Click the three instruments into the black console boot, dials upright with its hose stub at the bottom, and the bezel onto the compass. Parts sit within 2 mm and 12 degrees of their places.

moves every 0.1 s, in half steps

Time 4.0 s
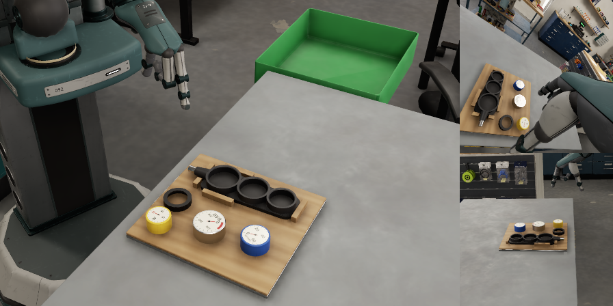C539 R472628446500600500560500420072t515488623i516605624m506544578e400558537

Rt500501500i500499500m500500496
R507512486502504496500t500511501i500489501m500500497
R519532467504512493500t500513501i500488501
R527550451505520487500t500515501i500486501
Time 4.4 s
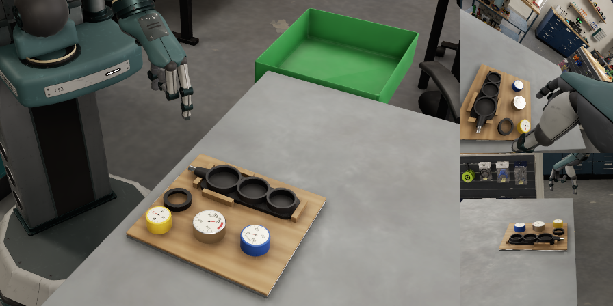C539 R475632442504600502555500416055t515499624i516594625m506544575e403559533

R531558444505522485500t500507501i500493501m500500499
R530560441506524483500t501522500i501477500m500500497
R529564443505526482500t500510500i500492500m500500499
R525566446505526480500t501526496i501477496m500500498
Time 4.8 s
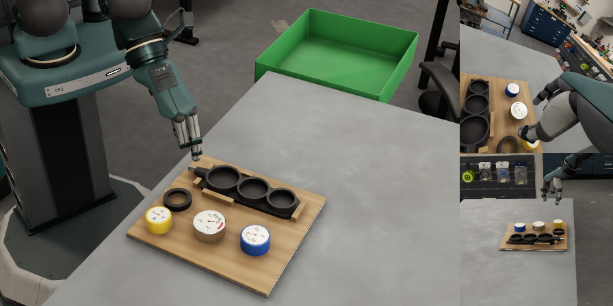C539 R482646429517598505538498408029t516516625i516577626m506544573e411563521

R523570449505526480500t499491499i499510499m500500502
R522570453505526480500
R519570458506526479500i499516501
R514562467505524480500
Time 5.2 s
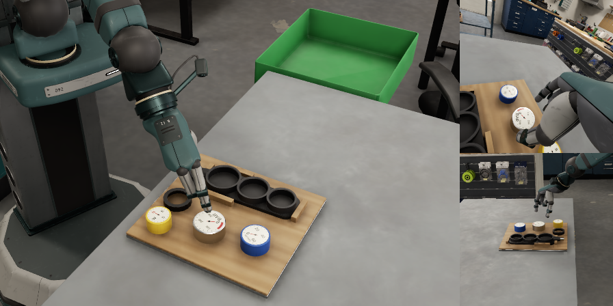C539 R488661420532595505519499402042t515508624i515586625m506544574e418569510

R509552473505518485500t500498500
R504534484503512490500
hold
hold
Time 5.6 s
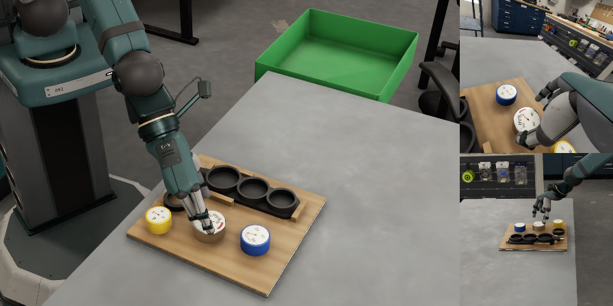C539 R489667417538592504512500401044t515507624i515587625m506544575e421573505

hold
R500502500
R500510500
R500520500
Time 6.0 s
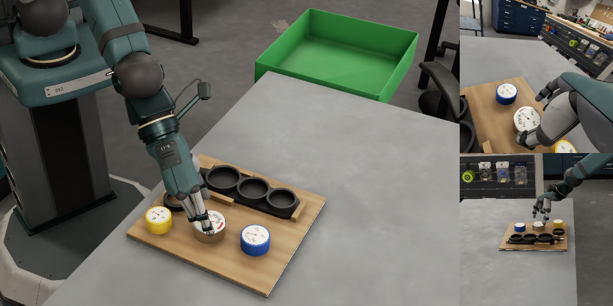C539 R489668417538592504512500401044t515507624i515587625m506544575e421573505

R500526500
R500528500
R500522500
R500514500
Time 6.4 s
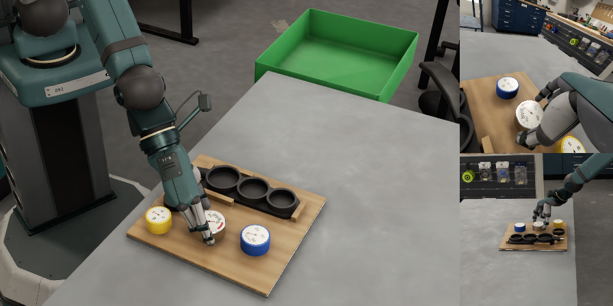C539 R489673417538592504512500401044t515507624i515587625m506544575e422575503

hold
hold
Rt500506500i500495500
hold
Ri500495500
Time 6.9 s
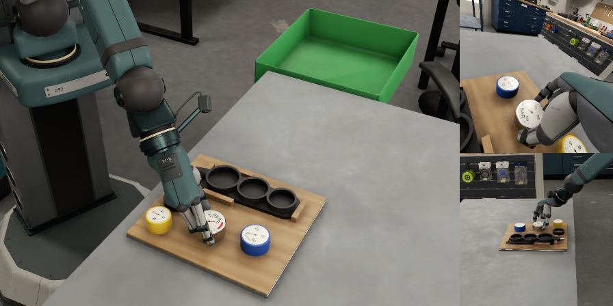C539 R489674417538592504512500401038t515511624i515583625m506544575e422575502

Rt500504500i500495500
Rt500503500i500495500
Rt500504500i500495500
Rt500499500i500499500
Rt501504500i501496500m500500499
Rt501508499i501492499m500500497
Rt501511499i501490499
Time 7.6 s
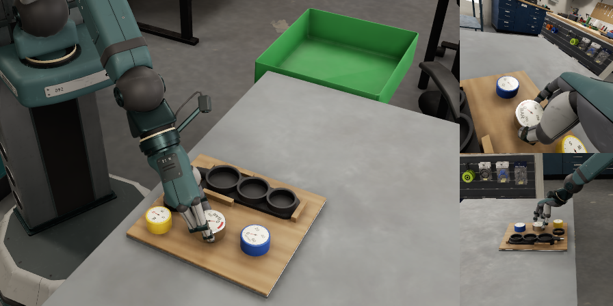C539 R489674417538592504512500401032t515514624i516578625m506544573e422575502

Rm500500497
Rt500511499i500489499m500500497
Rm500500497
Rm500500497
Rm500500497
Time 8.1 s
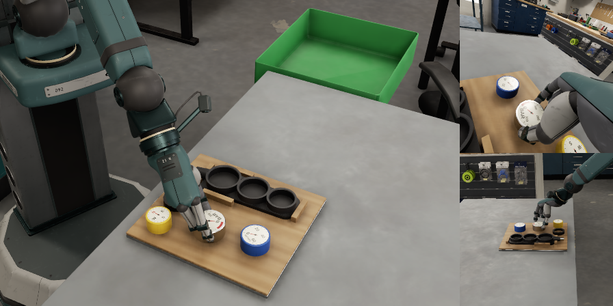C539 R489674417538592504512500401031t515514624i515577626m506544568e422575502

hold
R503500499499490511500t500509499i501491499m500500497
R504500500497478519500t500508499i501492499m500500497
R505500498495474522500i501493499
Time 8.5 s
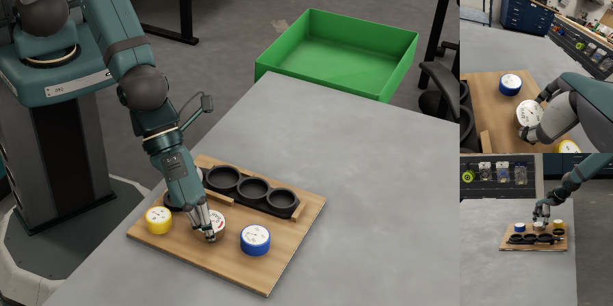C539 R489674417529596506522500402031t515514624i515578626m506544564e423575502

R504500500495472522500t500507499m500501499
R504500500494472521500i501494499
R504498500492472521500t500506500m500500501
R504498502491472518500
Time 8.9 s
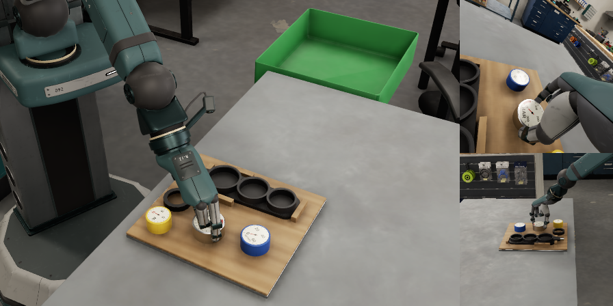C539 R489674417512599505542500409032t515514624i515578625m506544564e424577501

R505500503491472518500
R505500503491472518500m500500501
R504500502489470517500
R504500502487470516500
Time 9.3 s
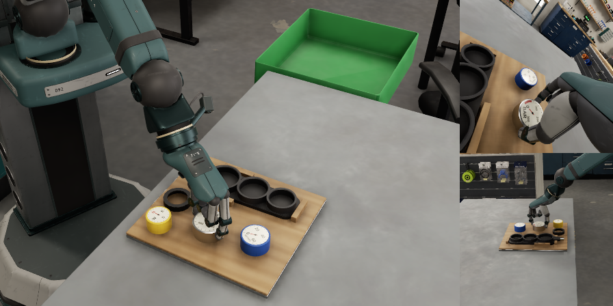C539 R489674417498600498561500421032t515514624i515578625m506544565e425577501

R503500504487472516500
R503500504486472515500
R503500504484472514500
R503500504484472514500
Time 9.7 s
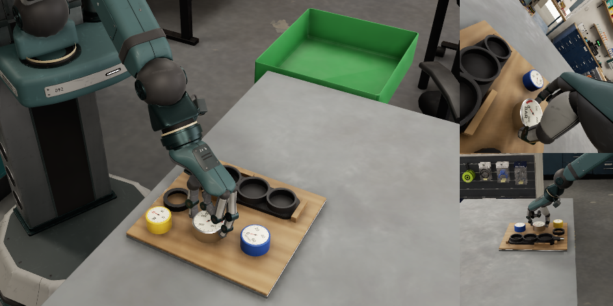C539 R490674417488598486577500436032t515514624i515578625m506544565e426577502

R501500503485474512500t500504500i500496500
R501500503490484506500t500501500i500499500
Rt500499500i500501500
R500500500500500500500t500497500i500503500
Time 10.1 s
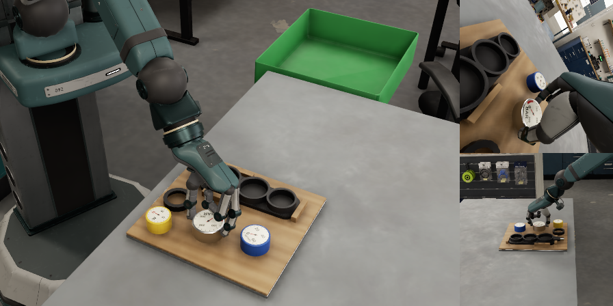C539 R490674417486597478583500444034t515513625i515579625m506544565e426577502

Rt500495500i500505500
Rt500494500i500506500m500499504
Rt500496500m500500506
Rm500500506
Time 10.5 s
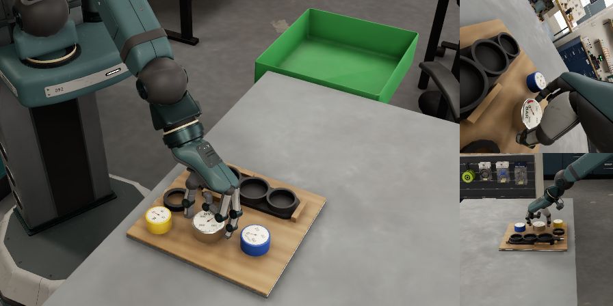C539 R490674417486597479583500444042t515507625i515585625m506544570e426577502

R500500500501502498500m500500505
R501500498507510495500
R499498497513520491500t500501500
R497498496515526488500
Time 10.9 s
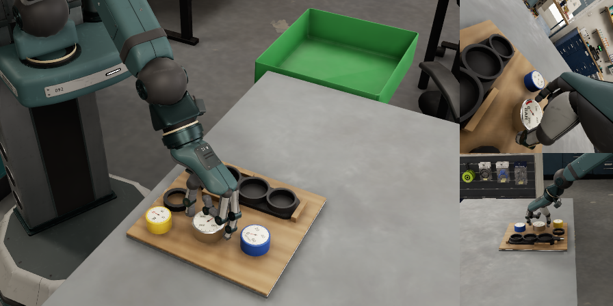C539 R490674417489598486576500435042t515507625i515586625m506543574e426577502

R497500496515528488500
R497500496513528487500
R497500496512528486500
R496500498512526486500
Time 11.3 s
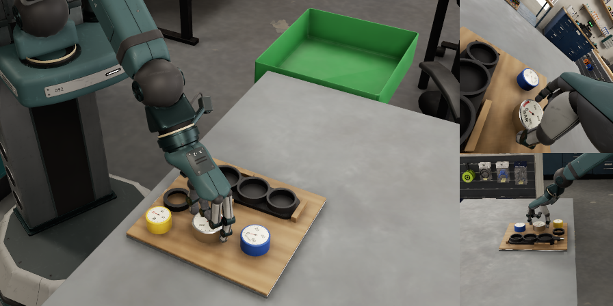C539 R490674417498600498561500421042t515508625i515586625m506543574e426577501

R496500498510526485500
R496500498511528483500
R496500498511528483500
R496500500509526482500
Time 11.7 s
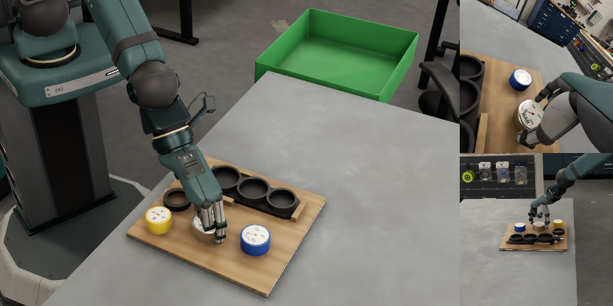C539 R490674417511599505543500410042t515508625i515586625m506543574e425577501

R496500500507526481500
R496500500507526481500
R496502500506524483500
R496500498504514488500
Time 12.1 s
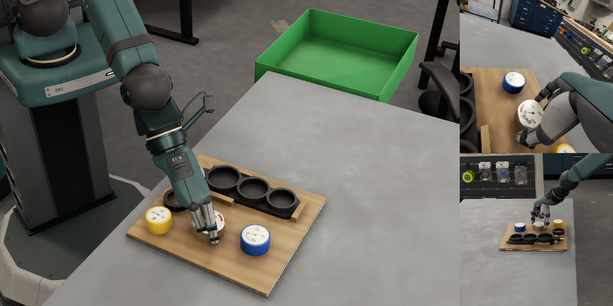C539 R489674417525597507526500403042t515508625i515586625m506543574e424576502

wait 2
R500500500500500500500
Rt500504500i500495500
hold
Ri500495500
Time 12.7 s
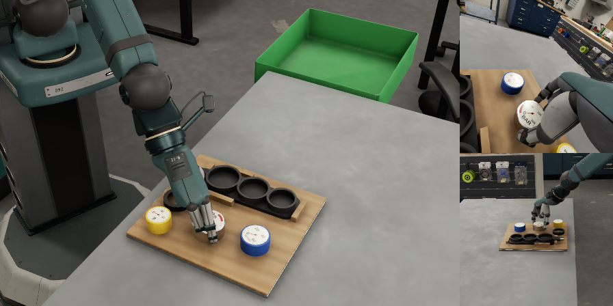C539 R489674417526596507525500403036t515511625i515581625m506543574e423576502

Rt500503500i500495500
Rt500503500i500495500
Rt500503500i500495500
Rt501500500i500499500
Rt501504500i501496500m500500499
Rt501509499i501492499m500500497
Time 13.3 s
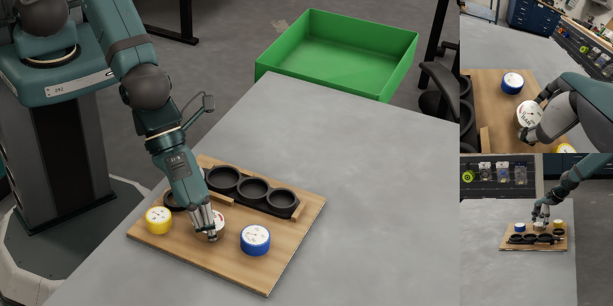C539 R489674417526596507525500403033t515512625i515577626m506544573e423576502

Rt500511499i501490499
Rm500500497
Rt500512499i501488499m500500497
Rm500500497
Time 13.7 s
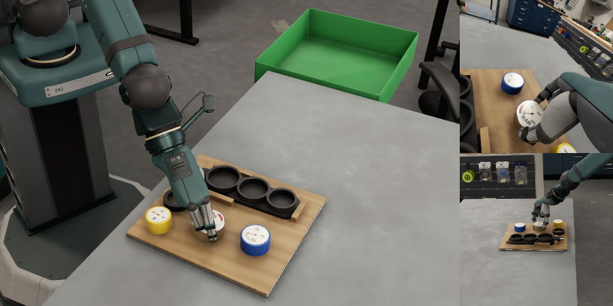C539 R489674417526596507525500403032t515513625i515577626m506544569e423576502

Ri501489498m500500497
hold
Rt501511499i501490498m500500497
R500492500t501509499i501491499m500500497
R501482503t501508499i501492499m500500497
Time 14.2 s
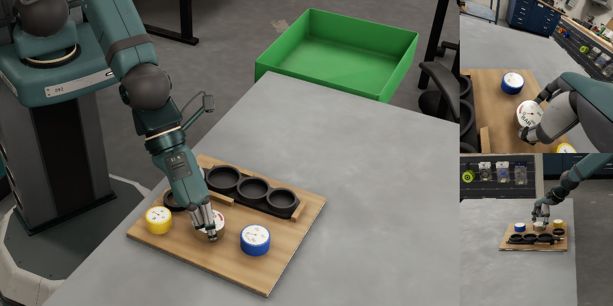C539 R489673417526596507525500403032t515513625i515576625m506544565e423576502

R502466514500498500500i500493499m500501498
R505456530500496500500t501507499
R511458557500492500500i500493499m500501500
R515470581500488500500m500500501
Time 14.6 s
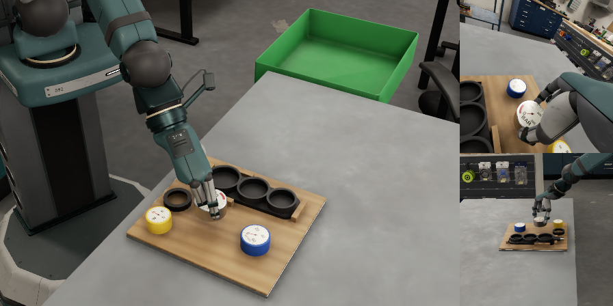C539 R490665424525596508528500404033t515513624i515577625m506545563e421571508

R517484591500486500500t501506500
R519494590500486500500i501494500m500500502
R517502573502488501500t500506500
R511508553502490501500m500500501
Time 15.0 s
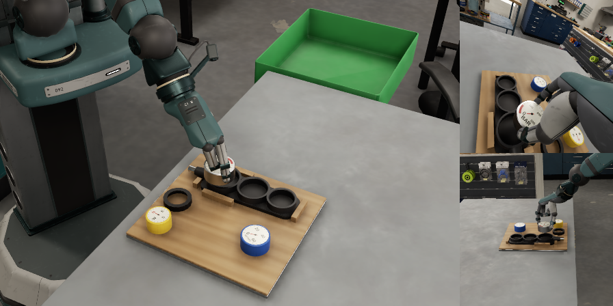C539 R494664442524597509538500407033t515513624i515577626m506545565e418566518

R508512529
R506512510
R504508502
hold
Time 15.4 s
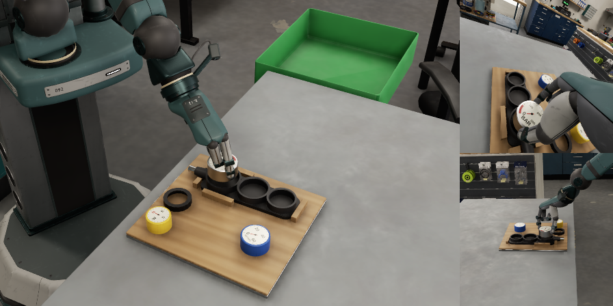C539 R495666446524597510540500408033t515513624i515577626m506545565e418566519

hold
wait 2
R501504498t501510499i501490498
R502508496t501515498i501486497m500500499
R501508498
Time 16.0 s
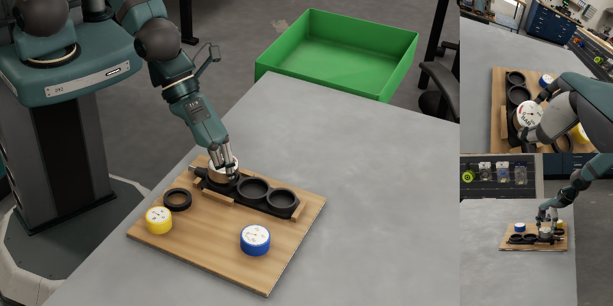C539 R495667445524597511540500408032t515513624i515576625m506545565e419566518

R498506499t501516498i501486498m500500498
R498508499
R500514500t501515498
R500516500
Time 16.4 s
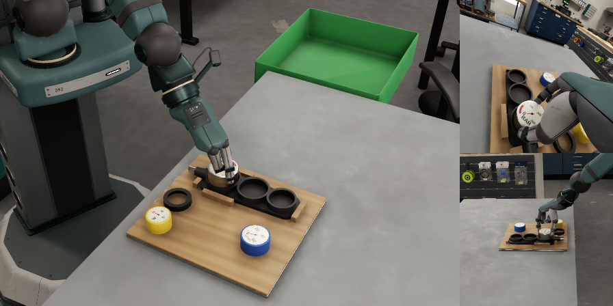C539 R495669445524597511540500408032t515514624i515576626m506545563e420567517

R500514500
R500508500
hold
hold
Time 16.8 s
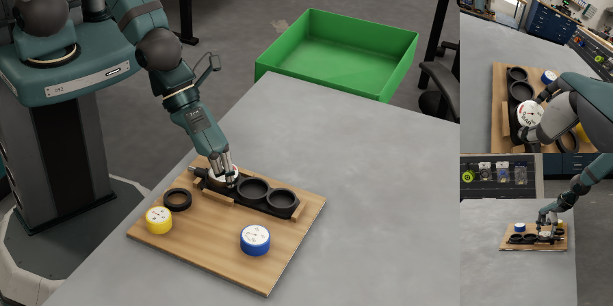C539 R495671445524597510540500408032t515514624i515576626m506545563e421567516

R502500501496490507500t501512499i502488498m500501499
R502500501492478516500t500510499i501489498
R504500500491474518500t500509499i501490498
R504500502489474517500t500509499i501492499
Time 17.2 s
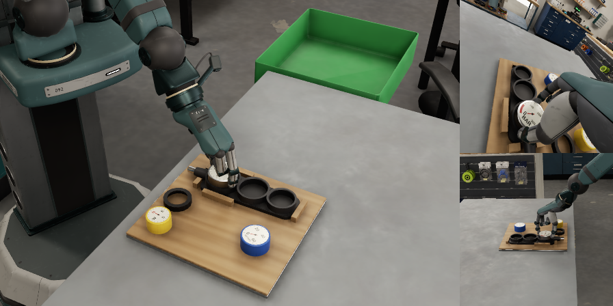C539 R495671445514599508551500414033t515513624i515576625m506545563e421568516

R504500502490474515500t500508499m500499501
R504500502491476513500i501493499
R502500501494484508500
Rt500507500m500500501
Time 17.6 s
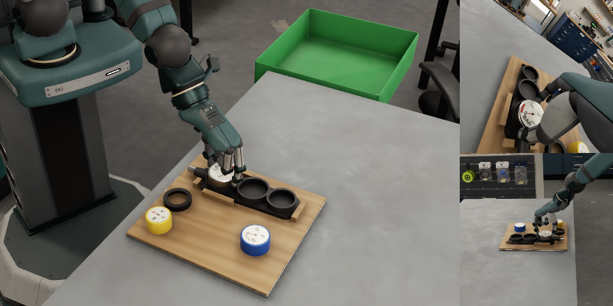C539 R495671445503600503565500424033t515513624i515577625m506545563e422568516

Rm500500502
hold
R500500500499498502500t501509499i501492499
R502500501495488506500t501512499i501489499m500500499
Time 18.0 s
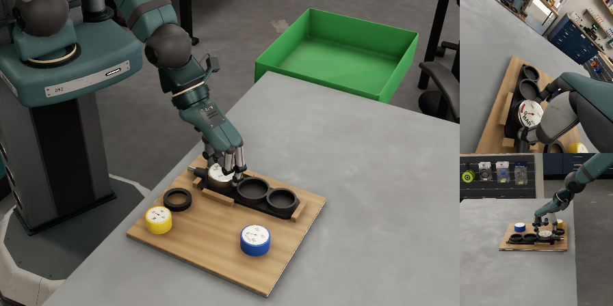C539 R495671445502600502566500425032t515513624i515577625m506545565e422568516

R501500503487476512500t501513499i501488499
R503500504484470514500t500512499m500500498
R503502504484470514500i501488498
R503502504485472512500
